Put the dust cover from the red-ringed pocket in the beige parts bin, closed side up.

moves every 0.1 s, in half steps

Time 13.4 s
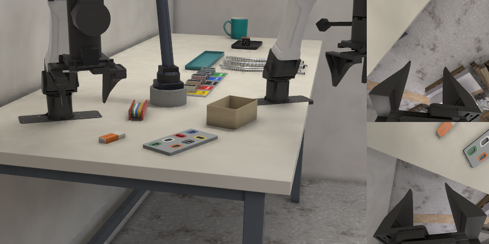C516 R454569530501600500594499533075 L594568580500600500594500533075

R500500500500500500496
R507500507500496500500
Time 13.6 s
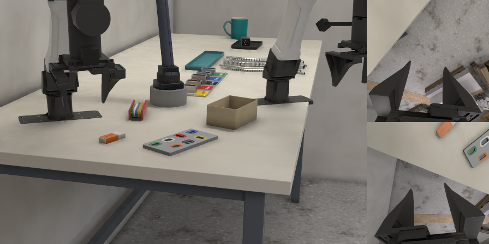C516 R454569531501600500594499533071 L594568580500600500594500533075

R522500518500492500490
R542500535500486500500
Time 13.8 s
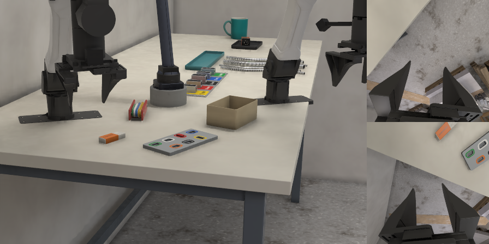C516 R456569533501600500593499536062 L594568580500600500594500533075

R566500553500482500490
R580502564500478500500
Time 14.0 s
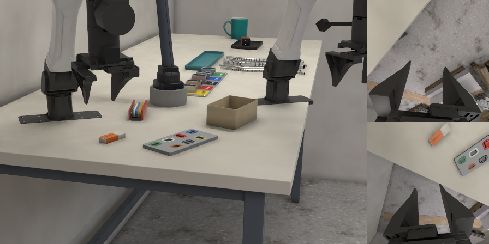C516 R463569538501600500591499542052 L594568580500600500594500533075

R587502573499478502490
R588504574497476501500
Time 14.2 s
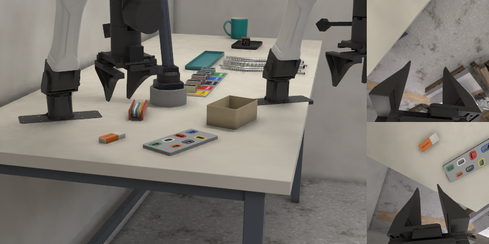C516 R471570545500600500587499549042 L594568580500600500594500533075

R588506574498476499490
R587512573500478500500
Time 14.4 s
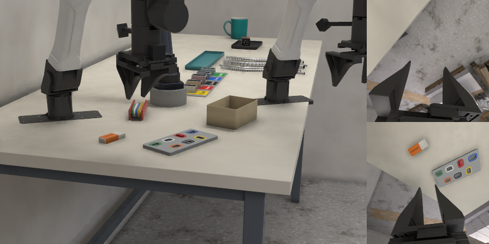C516 R480570552501600500583499556032 L594568580500600500594500533075

R586514574499478502494
R584526573499478502500
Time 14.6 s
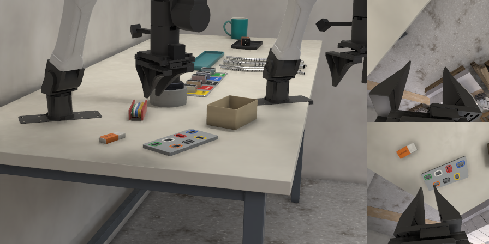C516 R488572559500600500579500562026 L594568580500600500594500533075

R582540572500476500500
R567556558500478500500
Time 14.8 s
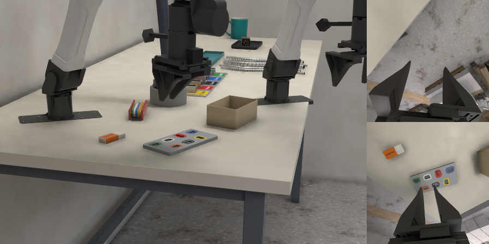C516 R495576565501600500574499568026 L594568580500600500594500533075

R547570541499478502500
R524568522499482502500
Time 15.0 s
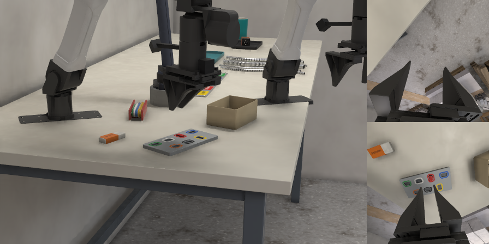C516 R499580568500600500570500571026 L594568580500600500594500533075

R511554509500486500500
R503534502500490500500
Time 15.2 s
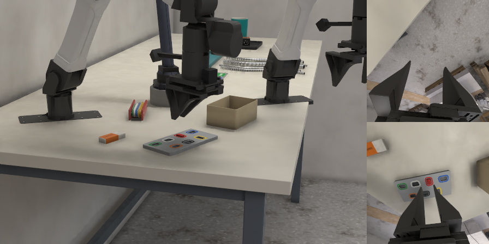C516 R500587569500600500566500575026 L594568580500600500594500533075

hold
hold
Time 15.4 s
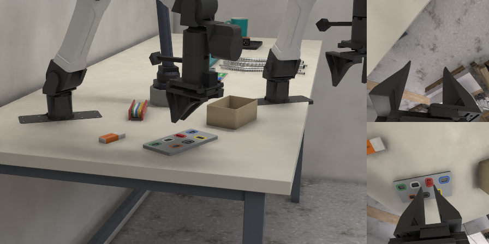C516 R500588569500600500565500576026 L594568580500600500594500533075

hold
R506516499498500499500
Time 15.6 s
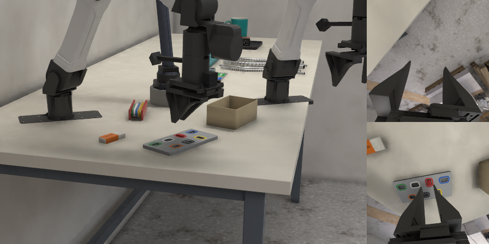C516 R500588569500600500565500576026 L594568580500600500594500533075

R508530498497502498500
R508538498497502498500
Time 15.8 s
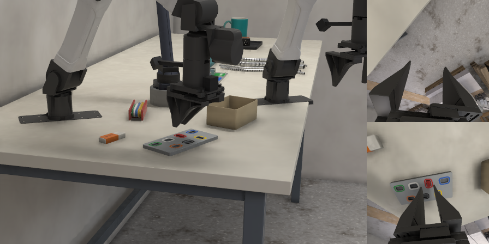C516 R501591569501600499566500575026 L594568580500600500594500533075

R504540500
R503532499498500499500
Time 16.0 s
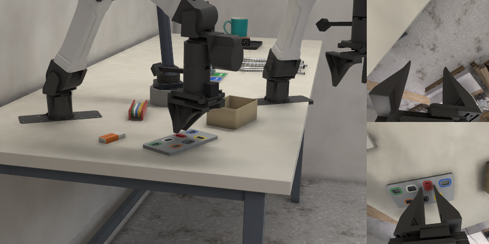C516 R501594569502600499566500575026 L594568580500600500594500533075

R501522498
R499512497
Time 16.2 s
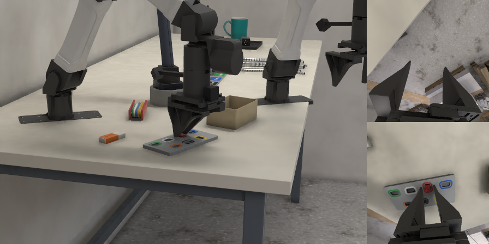C516 R501596569502600499566500575026 L594568580500600500594500533075

hold
hold
R498504499499500502482
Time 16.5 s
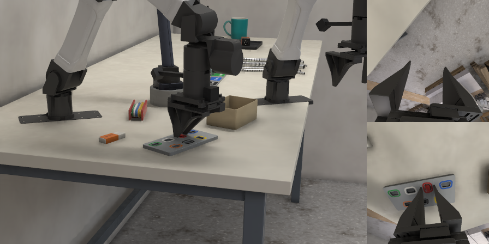C516 R501596569502600499566500575026 L594568580500600500594500533075

hold
hold
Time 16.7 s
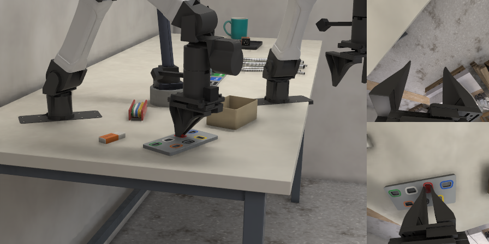C516 R501596569502600498566500575009 L594568580500600500594500533075

R500504500
R500496500
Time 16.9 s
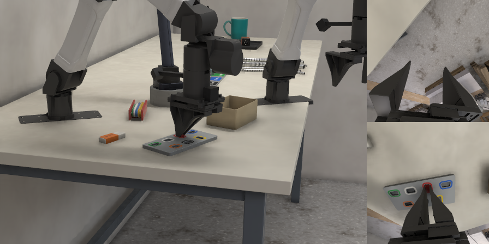C516 R501596569502600498566500575009 L594568580500600500594500533075

R498482499500500500497
R502468501500490500500
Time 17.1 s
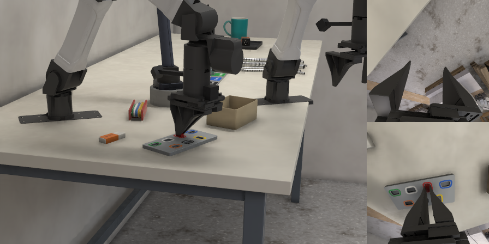C516 R501594569502600498565500576009 L594568580500600500594500533075

R507458507498472499500
R517454518497448501500
